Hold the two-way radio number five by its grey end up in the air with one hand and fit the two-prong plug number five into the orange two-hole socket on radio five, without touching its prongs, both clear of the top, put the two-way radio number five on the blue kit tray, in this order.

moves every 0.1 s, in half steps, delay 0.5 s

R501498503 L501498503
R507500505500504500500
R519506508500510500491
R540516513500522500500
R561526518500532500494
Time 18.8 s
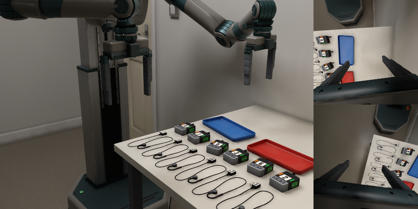C518 R478577496500600500579500562128e395505518 L598586576500600500579500562128e582549654

R577534522500540500500
R583536523500546500493
R588538524498548499500
R588536524498548499494 L498498503
R588538524498546499500
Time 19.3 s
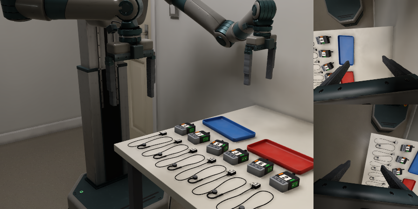C518 R484579497500600500585500553113e401507518 L598586576500600500579500562128e582549654

R585538525498546499494
R585538525498546499500
R586536523498546499493
R588536524500546500500
R588538524500546500494
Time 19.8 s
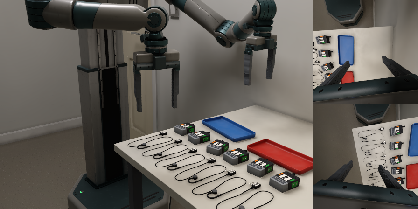C518 R503588502500600500598500520100e419513519 L598586576500600500579500562128e582549654

R586538523498546499500
R586538523498548499495
R583538523498548499500
R582540522498546499496
R571552520498546499500
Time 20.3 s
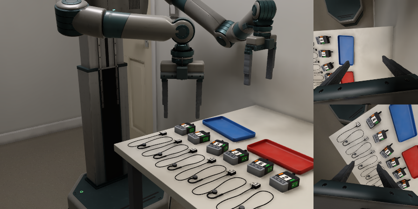C518 R522597506499600501599501484081e440519525 L598586576500600500579500562128e582549654

R555568516498544499500
R532572510498536499500
R514562505497526498500
R502540501497516498500
hold
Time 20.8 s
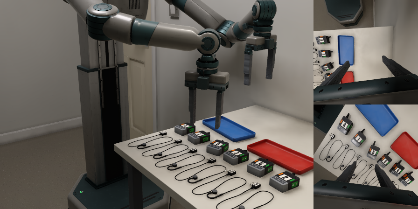C518 R541607510499600501587501450072e461524535 L598586576500600500579500562128e582549654

hold
hold
hold
hold
hold
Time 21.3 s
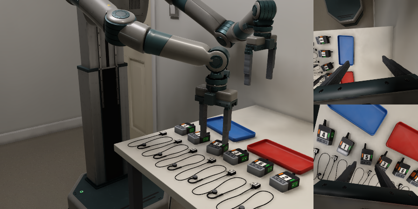C518 R545619511500600500575500434072e469529543 L598587576500600500579500562128e582549654

hold
hold
R495496504
R495494504
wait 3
R496506502500498500494
R496516502500498500488
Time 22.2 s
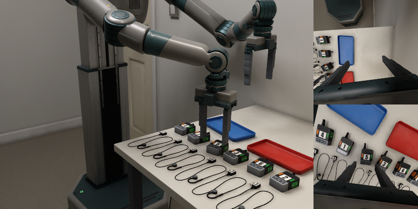C518 R545619511500600500575500434072e468529542 L598587576500600500579500562128e582549654

R494532501
R497540501
R497544501
R498538503
R496528502
R496518502
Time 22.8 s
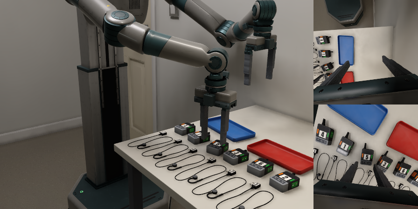C518 R545620511500600500576500435060e469530543 L598586576500600500579500562128e582549654

hold
R494502501
R495498504
R495498504500500500460
R495496504500500500460
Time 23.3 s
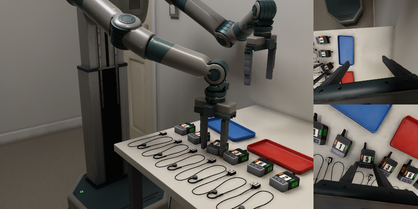C518 R545629511500600500576500435060e473533549 L598587576500600500579500562128e582549654

R495496504500500500460
R496496502500500500490
R496496502500500500490
R496496502500500500490
hold
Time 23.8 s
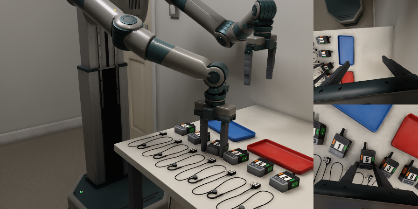C518 R545630511500600500576500435049e474533549 L598587576500600500579500562128e582549654

hold
hold
hold
hold
hold
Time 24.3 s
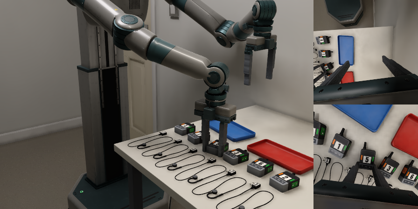C518 R545630511500600500576500435049e474533550 L598587576500600500579500562128e582549654

R494496505
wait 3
R493482503 L486500493500500500477e503492492
R493464503 L468502483500500500460e505486489
R493432500501500498500 L441506466500500500460e506478480
R487410498507500497500 L416510452500500500460e505470472
R470398491517504492500 L399518442500500500463e502466462
R453398484528506488500 L394524439e499462456
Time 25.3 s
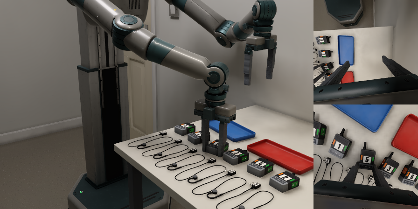C518 R545630511500600500576500435049e473533549 L598587576500600500579500562128e582549654

R438404477537508484500 L393530441e492466448
R433408473541508482500 L394534442e475482444
R432410475544508482500 L395534440e455500438
R432410475542510481500 L397534441
R434410476542510481500 L395534440
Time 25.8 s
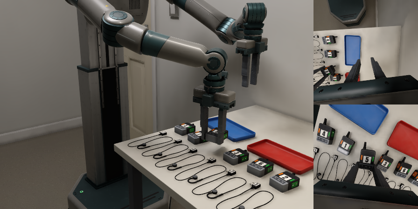C518 R542615511502600505575502434049e461527537 L583589567500600501579499562040e583543648

R433410473542510481500 L394536442
R433410473542508481500 L395534440
R433408473542508481500 L397534441
R435408475541508482500 L399534442
R438412477539508483500 L398536444
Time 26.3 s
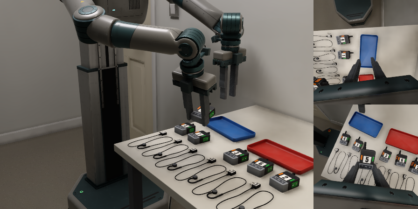C518 R528595505517593533572511431049e442523527 L560597554500600501579499562040e573543635

R449426482532506486500 L400538444
R464446489524504490500 L405542447498502499500
R480470498 L426556459498506499500e423496457
R492486504 L450568473497510501500e440502471
L476566489497510501500
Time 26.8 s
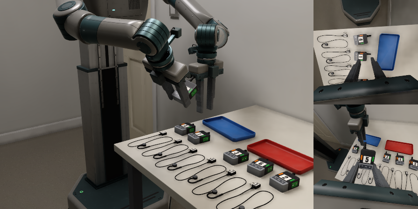C518 R514576498533574558569523432049e434518523 L537605541500600501579499562040e556545622

L491550499497508501500
L499526502
hold
hold
hold
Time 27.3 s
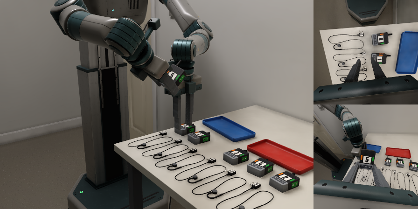C518 R507568495539564567569528433049e435516522 L520618531500600501581499559040e540546614

hold
hold
hold
hold
hold
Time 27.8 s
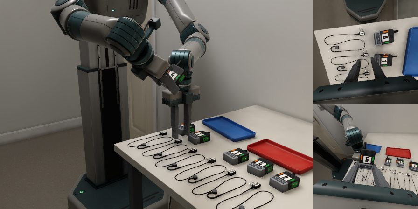C518 R507568495539564567569528433049e435516522 L519623531500600500582500557040e539547614

R500496510 L500496507
R502496511
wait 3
L499506504500502500496
L501516506500502500492
L501530506
L502534504
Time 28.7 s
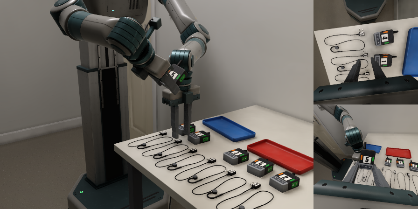C518 R508567496538564567569528433049e435516522 L520623531500600500582500557040e539547614

L501530503
L501520503
hold
hold
hold
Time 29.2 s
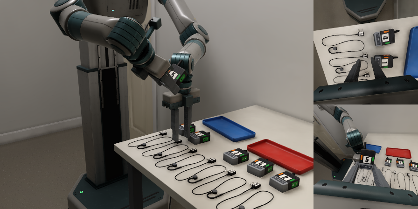C518 R508568496539564567569528433049e434516522 L520627532500600501583500556040e538548614

L501498506500500500468
hold
hold
L501498503
hold
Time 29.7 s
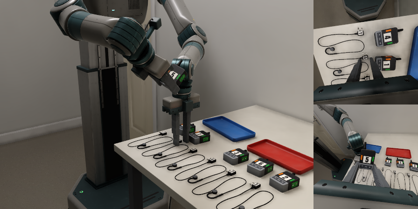C518 R508568496539564567569528433049e434516522 L520630531500600500583500556032e536549614

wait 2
L501484503
L501466503498500499500
L499440502493504495500
L498422499487508491500
L496422495477512484500e542496517
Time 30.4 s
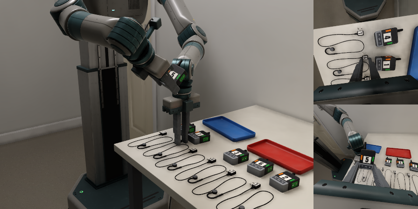C518 R508567496539564567569528433049e435516522 L520630532500600500583500556021e536549614

L498436492473514479500
L495452489468518476500
L495460487468518476500
L496464488467518475500
L495464487467518475500
